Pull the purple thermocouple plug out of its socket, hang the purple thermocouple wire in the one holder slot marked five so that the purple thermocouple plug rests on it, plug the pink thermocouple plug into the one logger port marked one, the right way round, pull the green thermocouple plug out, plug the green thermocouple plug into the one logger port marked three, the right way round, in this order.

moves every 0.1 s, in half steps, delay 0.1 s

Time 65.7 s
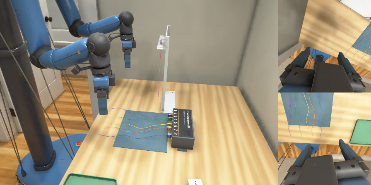C530 R469610416500600500510500400094e403576455 L485610520500600500509500400094e415570553

hold
B501496502
B502485508
B504471515
B507461519
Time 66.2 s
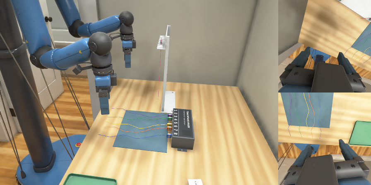C530 R471609414500600499511499401094e405576453 L485610519500600499511499401094e415570551

B508456522
B507456522
B506463518
B505475513
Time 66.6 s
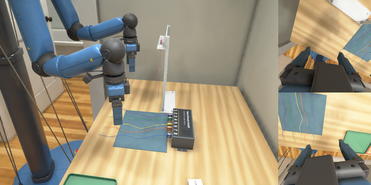C530 R483610400500600500518500402094e413576437 L491610506500600501517501402094e417570536

B502490507
hold
hold
hold
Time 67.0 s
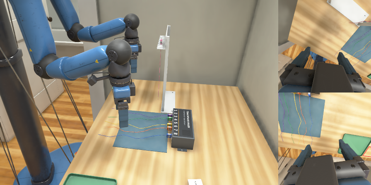C530 R486610399500600500519500402094e417576432 L492610505500600500519500402094e419570531

hold
hold
hold
hold
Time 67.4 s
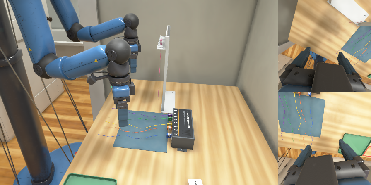C530 R486610399500600500519500402094e417576432 L492610504500600500519500402094e418570531

hold
hold
R509504512500502500460 L504494498500500496460
R522510522499506497460 L509488492500502488460
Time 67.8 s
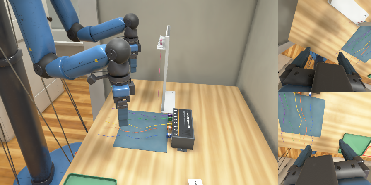C530 R486610400500600500519500402094e417576432 L492610505500600500519500402094e418570531

R541516537500508496460 L515482486501504478460
R555522554500512496500 L521474484501506470500
R562526565498514495460 L523470483501506466460
R565526571499516493460 L525468484502506464460
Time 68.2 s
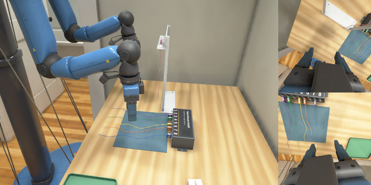C530 R496614409502600499511499401057e420575432 L496605502518598500516497401066e415571531

R565526571499516493463 L523468483502506464470
R565528569498514495500 L524466482500506463500
R560530564501512498500 L523464479500506463500
R556532559503512499500 L525464480499506465500
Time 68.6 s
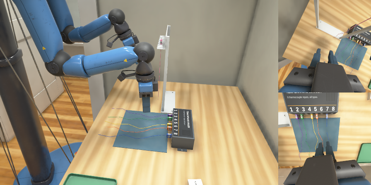C530 R510620425506600497500497400013e427574434 L501597498545589499510494401028e409573531

R553532557502510501500 L524464482499506465500
R551532556501508503500 L522464482502506464500
R549534555502510504500 L519464483502506464500
R549534555502510504500 L517464487500506463500
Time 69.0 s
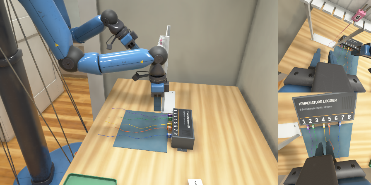C530 R522628438503600498492498400013e438571436 L506589494567574497503493400028e403574533

R546532553502508504500 L516464488500506463500
R543528550503508502500 L516462488502506464500
R532520537502506501500 L513460489502506464500
R521512523502504501500 L513462489500506463500
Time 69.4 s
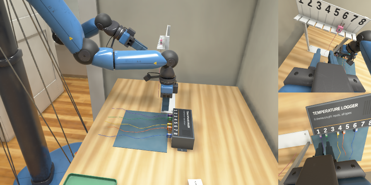C530 R532635449500600499486499401013e452565440 L510581491584554494497494400028e398575535

R508506509 L511462488499506465500
L510462487501506466500
L511460488502506464500
R500498500 L510460490500508463500
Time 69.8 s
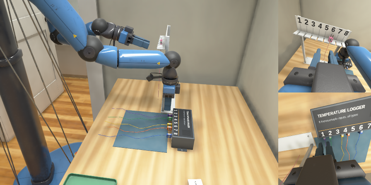C530 R534636451500600500485500401013e456563442 L513573488595529490491496400028e393576538

L510462490499508465500
L508466491500506468500
R500500500 L507474492502504476500
L503482495502502485500
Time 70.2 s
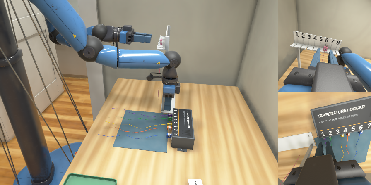C530 R534636451500600500485500401013e455563442 L515565486599505485485499401028e392576539

hold
L498496499499500497500
L500498500
hold
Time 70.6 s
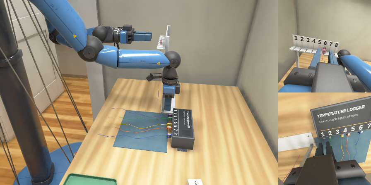C530 R534636451500600500485500401013e455563441 L515563485599500485485500401028e392576539

R500500500 L502500501
R505508498 L512500500
R508518498 L524500495
R509524496 L536502493
R508528498 L543504492
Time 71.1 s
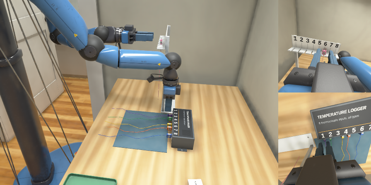C530 R535638451500600500485500401013e457562442 L517563485599500485485500401028e394576537

R505526498 L538502494
R503522499 L528502495
R500516500 L518500496
R500510500 L510498499
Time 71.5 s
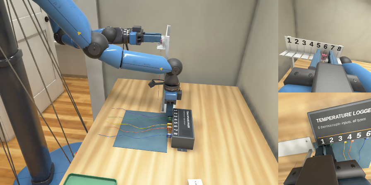C530 R536644450500600500485500401013e461559442 L526564484599500485485500401028e400575534

L504500500
hold
R500500500
R500500500500500500487 L500498500500500500472
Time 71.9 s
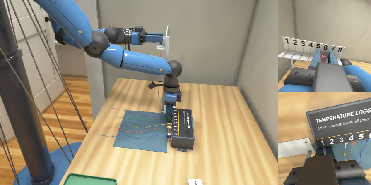C530 R536646450500600500485500401013e461559442 L528564483599500485485500401028e402575533

R500500500
hold
hold
hold
hold
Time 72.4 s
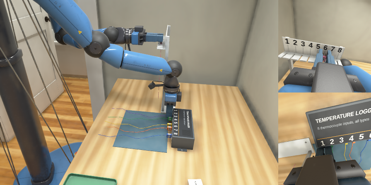C530 R536646450500600500485500401007e462559442 L528564483599500485485500401015e402575533

hold
hold
hold
hold
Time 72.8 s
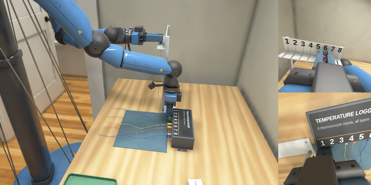C530 R536646450500600500485500401007e461559442 L528564483599500485485500401015e402575533

R495500502 L498496499
R489500503 L498492499
R480500503 L490490501
R470498504 L479488504
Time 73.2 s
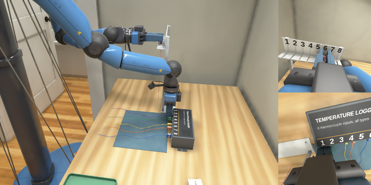C530 R536646450501600500484500401007e460560442 L528563483599500485485500401015e402575533

R462492506 L465490505
R464484507 L458498509499500502500
R463470509499498497500 L466506515500500509500
R461456512499498493500 L481512521497502517500
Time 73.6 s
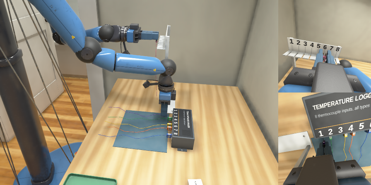C530 R529644451500600500485500401007e452565441 L521562485599501485485500401015e397576536

R464452519500496484500 L491518527494504527500
R469454526500494475500 L497524530493506533500
R471456532500492468500 L496524532495506534500
R471454534500490463500 L494524531495506534500
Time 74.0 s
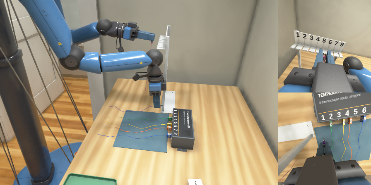C530 R521634455513599500488502401007e435572441 L518566490597518482483493402015e394576538

R471454534500490463500 L491522532493508533500
R474452534500492463500 L489520531492512530500
R474452534500492463500 L482516531491518527500
R476452535500490463500 L475514532490522522500
